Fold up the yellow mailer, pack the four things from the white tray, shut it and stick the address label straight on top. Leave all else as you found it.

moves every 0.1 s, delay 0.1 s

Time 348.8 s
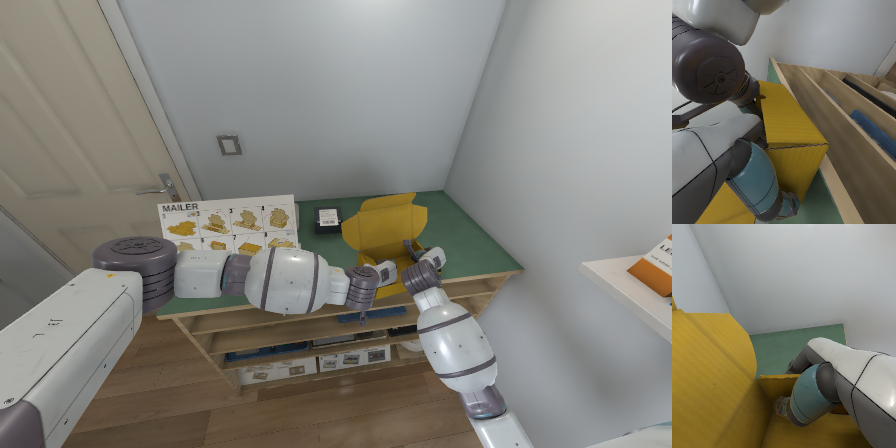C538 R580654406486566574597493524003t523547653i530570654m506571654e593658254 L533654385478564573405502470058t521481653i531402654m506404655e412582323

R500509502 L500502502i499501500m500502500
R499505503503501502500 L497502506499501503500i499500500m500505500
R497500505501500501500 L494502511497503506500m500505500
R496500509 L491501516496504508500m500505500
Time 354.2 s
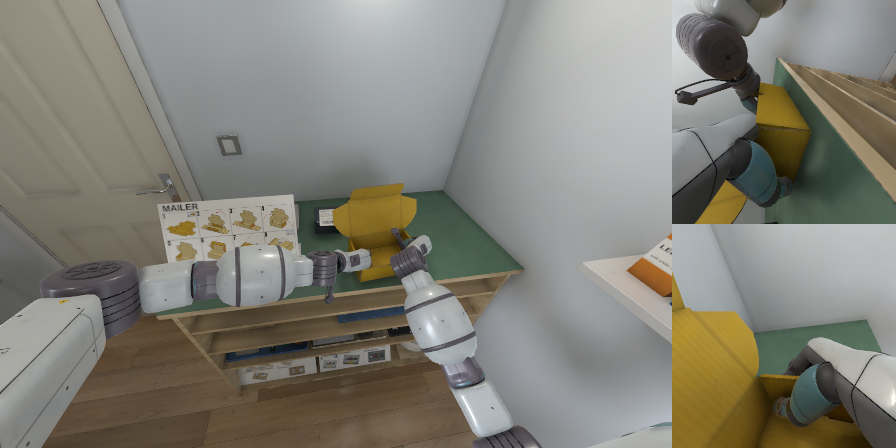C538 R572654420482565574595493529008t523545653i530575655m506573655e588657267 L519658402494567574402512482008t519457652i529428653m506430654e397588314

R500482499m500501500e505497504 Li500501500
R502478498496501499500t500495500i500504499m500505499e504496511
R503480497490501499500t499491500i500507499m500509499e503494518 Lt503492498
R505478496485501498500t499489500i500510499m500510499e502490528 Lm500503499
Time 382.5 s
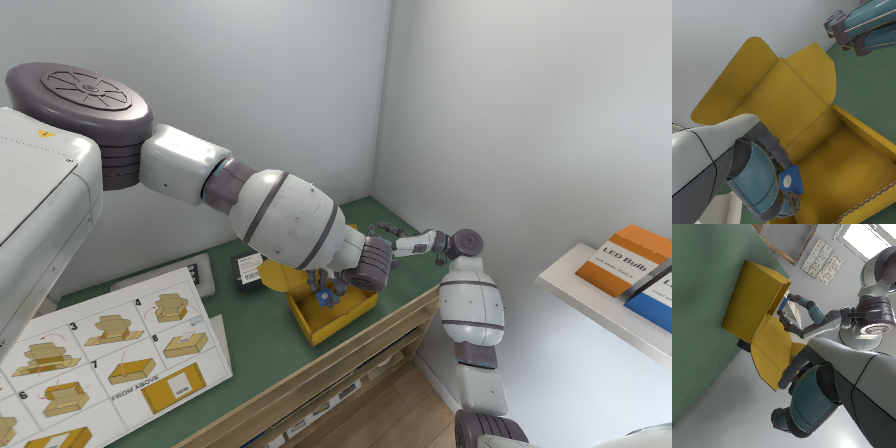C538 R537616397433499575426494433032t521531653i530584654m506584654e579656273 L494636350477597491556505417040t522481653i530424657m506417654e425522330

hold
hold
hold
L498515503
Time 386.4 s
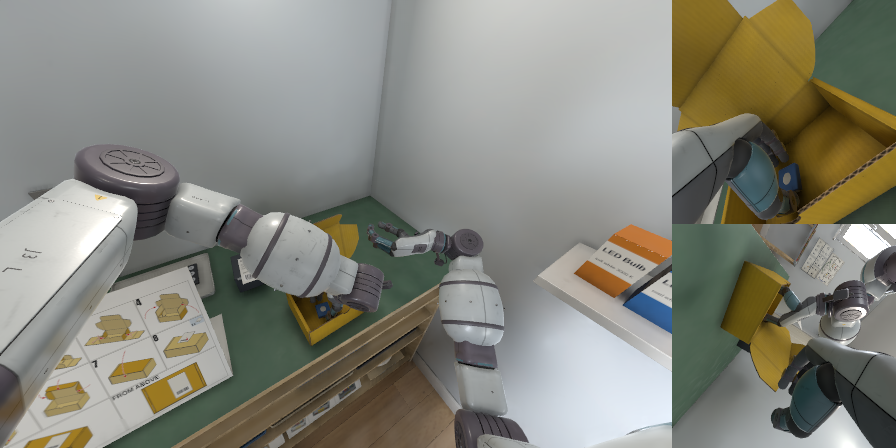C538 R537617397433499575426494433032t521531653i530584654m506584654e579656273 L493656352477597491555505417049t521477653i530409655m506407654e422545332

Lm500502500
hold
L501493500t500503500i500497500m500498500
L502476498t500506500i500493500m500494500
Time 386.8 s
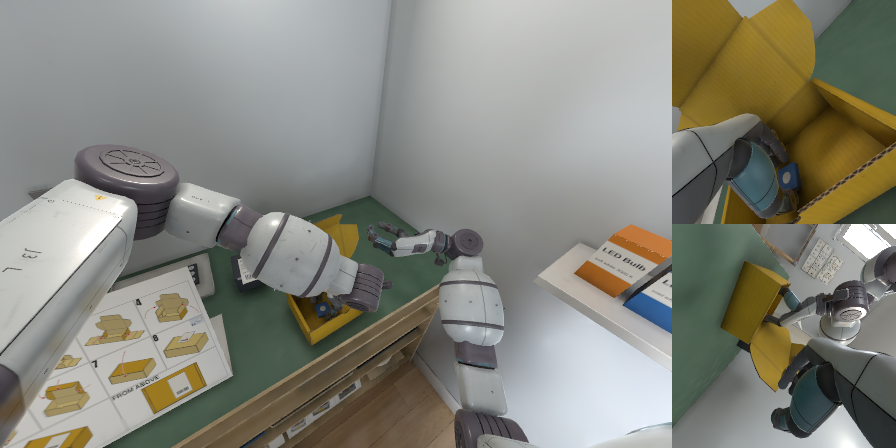C538 R537617397433499575426494433032t521531653i530584654m506584654e579656273 L493655352477597491555505417048t521477653i530409655m506409654e422545332

L502460497t500507500i500493500m500493500e494474498
L502453496t500504500e494469497
L502456494500499499500e492472496
L502461489502496496500e489479494
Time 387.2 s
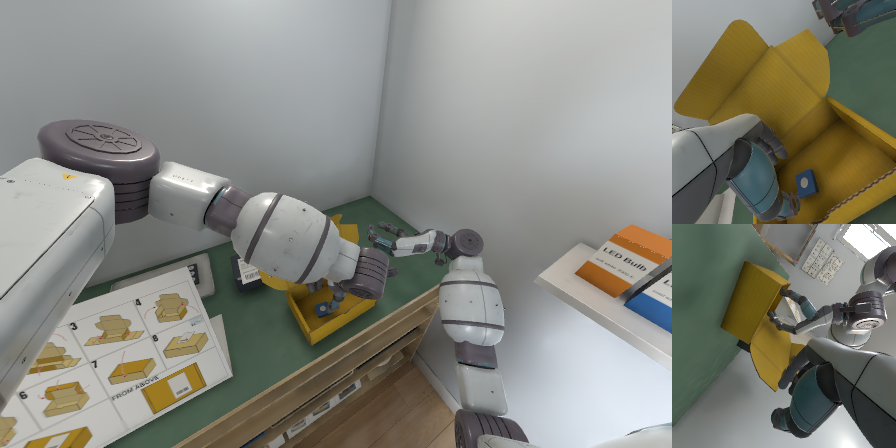C538 R537616397433499575426494433032t521531653i530584654m506584654e579656273 L494638350478597491556505417060t521482653i530402655m506402654e419534330

L498465483504492493500e483484493
L488462480505488493500e478476490
L474462480504485494500e476463485
L459461485502481497500e475447478
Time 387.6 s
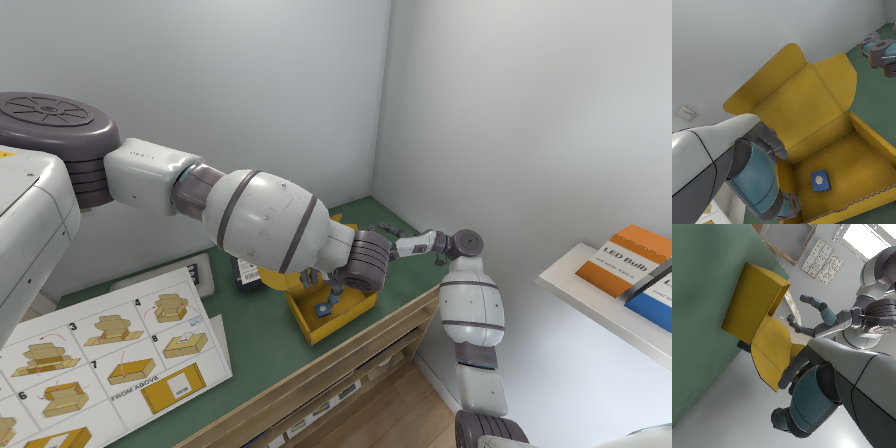C538 R537616396433499575426494433032t521531653i530584654m506584654e579656273 L490622343488599496568505427060t521482653i530402655m506402654e411523326

L449467488500479500500e471452475
L445469490500478501500e464467473
L444470491500478502500e458479472
L443469492500478502500e457483469
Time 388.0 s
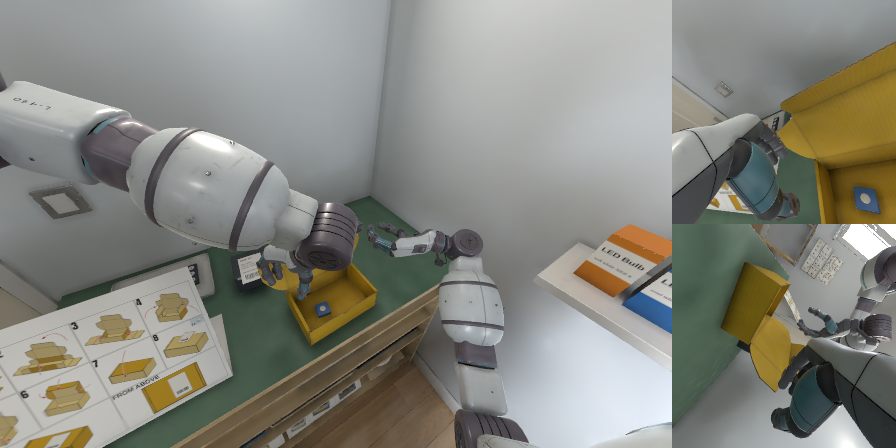C538 R537617397433499575426494433032t521531653i530584654m506584654e579656273 L468609338491599494586505450060t521482653i530402655m506402654e396508315

L446473498499478502500e465478469
L452479510499479504500e481471475
L460486527499481506500e497479488
L467495544499483508500e516482502
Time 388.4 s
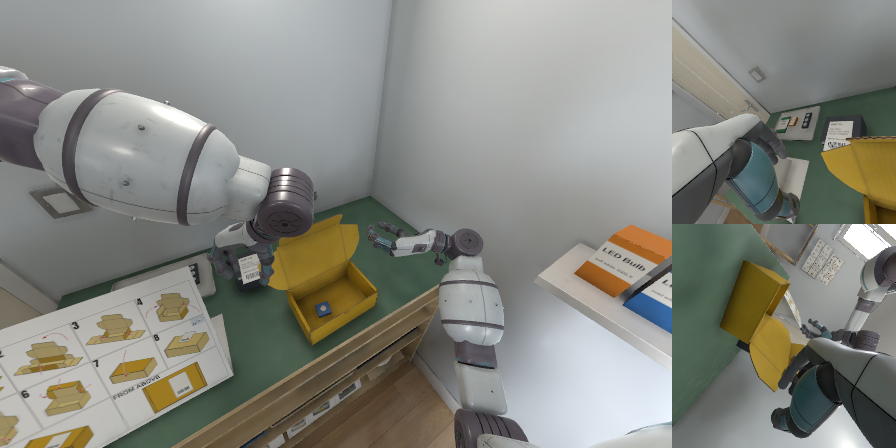C538 R537616397433499575426495433032t521531653i530584654m506584654e579656274 L449600342489599491597509477060t521482653i530402655m506402654e387500305

L471501556498483509500e526487512
L473501562499484509500e530497518
L471503559500484509500e525509520
L468506554501485508500e521516520
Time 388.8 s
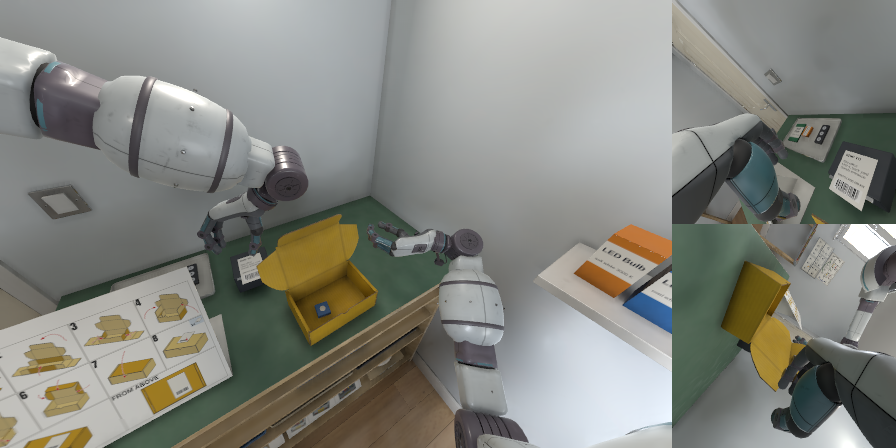C538 R536617397433499575426494434032t521531653i530584654m506584654e579656273 L436600364481597485598519499060t521482653i530402655m506402654e396498310

L463508544501487506500e511517514
L455512528503489503500e492515502
L446517512505491500500e475513491
L439522500505493497500e459516481
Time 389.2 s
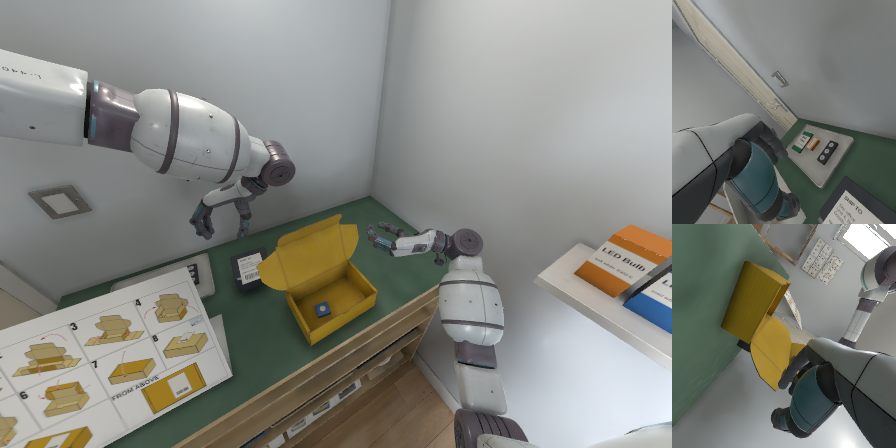C538 R536617397433499575426494434032t521531653i530584654m506584654e579656273 L419605376479596484596523516060t521482653i530402655m506402654e394505312

L437522495506493496500e452519475
L437522493506493496500e454519473
L438524493505494496500e459516472
L439521494505494496500e463512471
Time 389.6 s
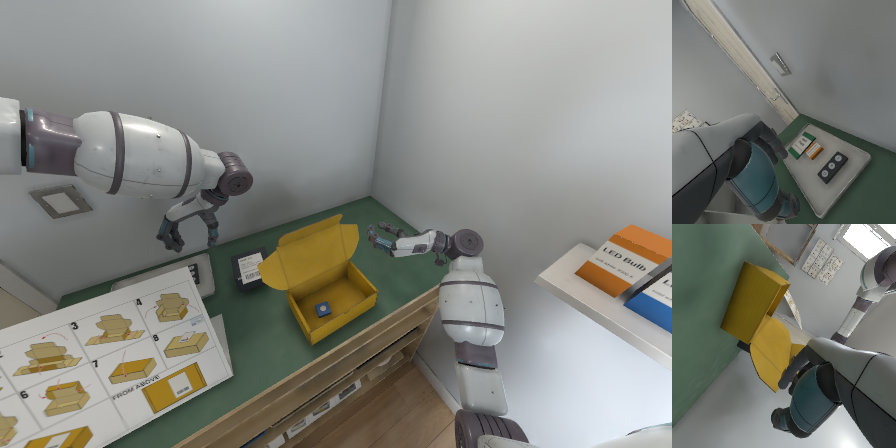C538 R537616397433499575426494433032t521531653i530584654m506584654e580656273 L394614374487599489595516527060t521482653i530402655m506402654e376512302

L441524494505493495500e463520471
L444529493505493496500e463532472
L447534493505493497500e466540474
L452541493505493497500e472541478
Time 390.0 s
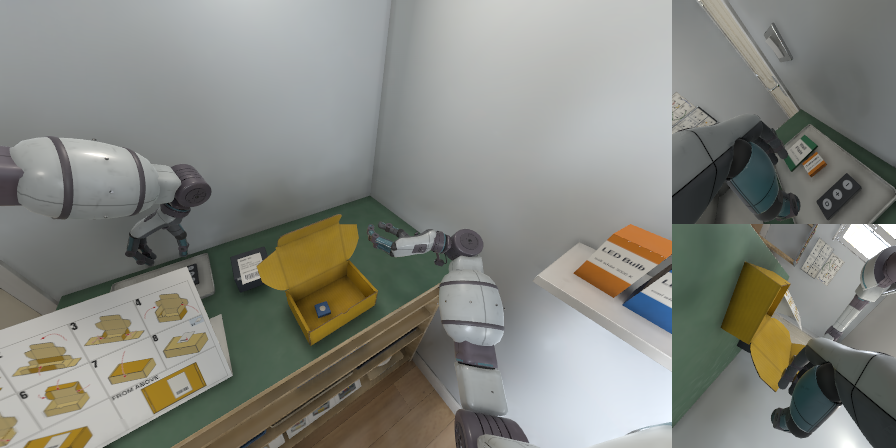C538 R537616397433499575426494433032t521531653i530584654m506584654e579656274 L371626372494600494593508537060t521482653i530402655m506402654e361523291

L458547493504493497500
L464544494503494498500e484537485
L473533495503495498500e489530488
L485519496e494517493
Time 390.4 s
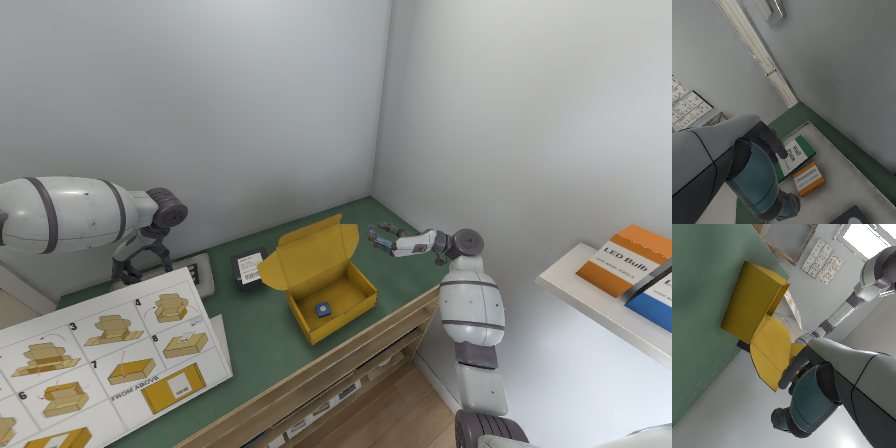C538 R537616397433499575426494433032t521531653i530584654m506584654e579656273 L356643369498600498589503546060t521482653i530402655m506402654e355538284

hold
hold
hold
hold
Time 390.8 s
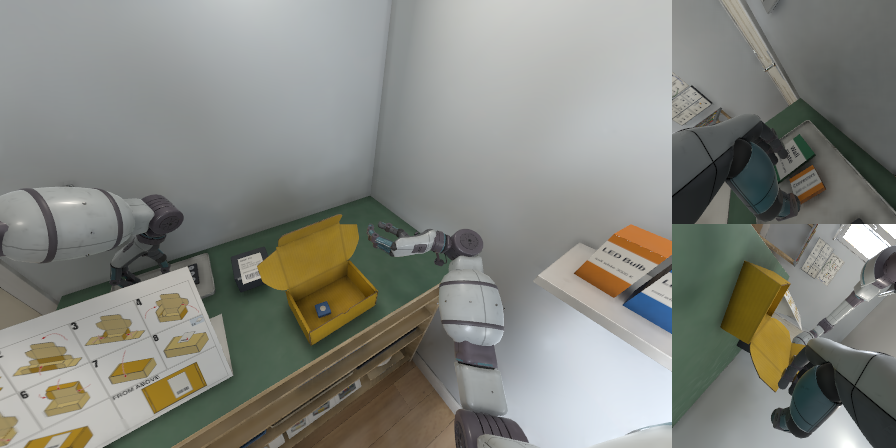C538 R536617397433499575426494433032t521531653i530584654m506584654e579656273 L355644369499600499589502546060t521482653i530402655m506402654e354539284

L500510509
L499519516500501501500
L500525514
L500523507
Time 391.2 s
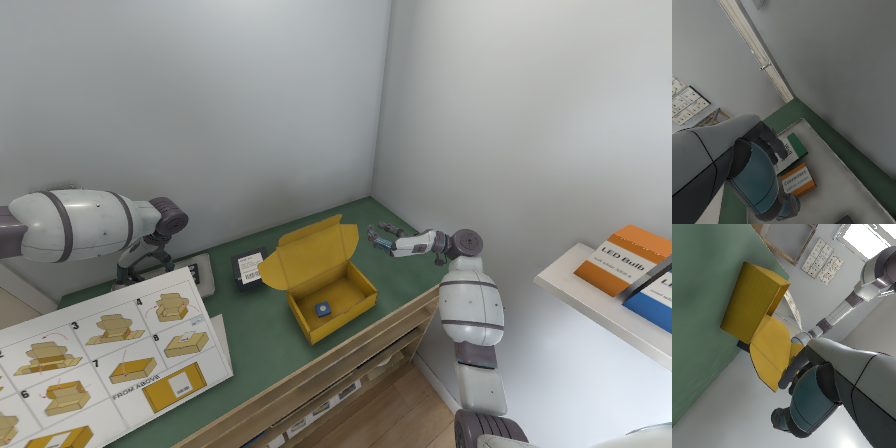C538 R537617397433499575426494434032t521531653i530584654m506584654e579656273 L355650373498600498589503545060t521482653i530402655m506402654e357543289

L500519501
L500513499
L502509500
L504507502
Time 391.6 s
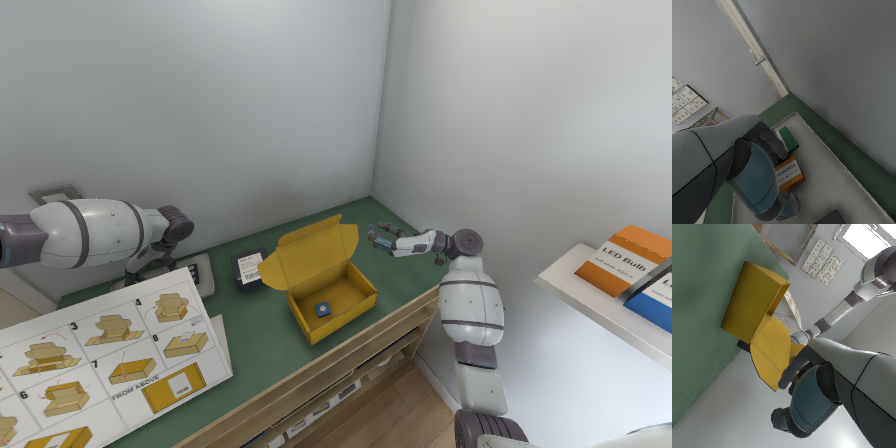C538 R537616397433499575426494433032t521531653i530584654m506584654e579656274 L355656374498600499589503545060t521482653i530402655m506402654e359547291

L505507503
L504506503e503500504
L504506502
L504508501
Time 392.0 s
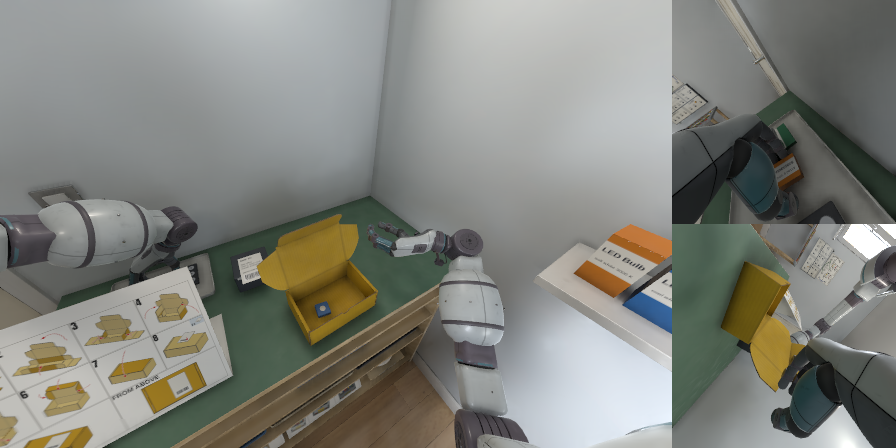C538 R536617397433499575426494433032t521531653i530584654m506584654e579656274 L357657375498600499589502545057t520479653i530402655m506402654e360547292

L503508501500500500500t501504500
Lt501506500
Lt501508501
Lt501509501
Lt501504501i500502499m500502500
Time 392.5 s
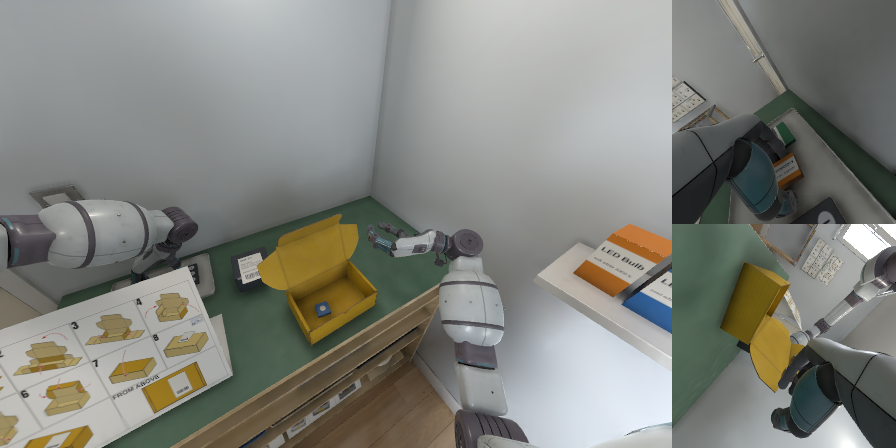C538 R536617397433499575426494433032t521531653i530584654m506584654e579656274 L357657375499600500589501545055t521477652i530402655m506402654e359547292

Lt501499501i500506500m500505500
hold
Lt500498501i500505500m500505500
Lt500498501i500506500m500505500
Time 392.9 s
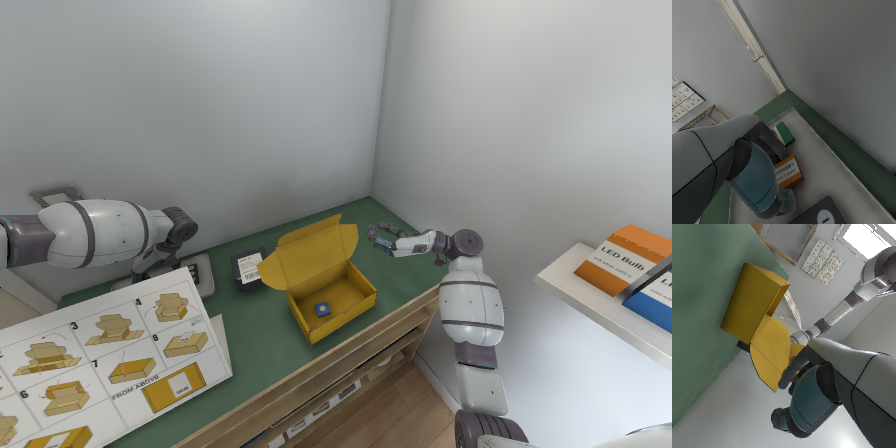C538 R536617397433499575426494433032t521531653i530584654m506584654e579656274 L357657375499600500589501545048t521474653i530406655m506407654e359547292

Li500506499m500505500
Lt501498500i500505500m500505500
Lt501502500i500501500m500501500
Lt501497500i500502500
Lt501492499i500504499m500501499
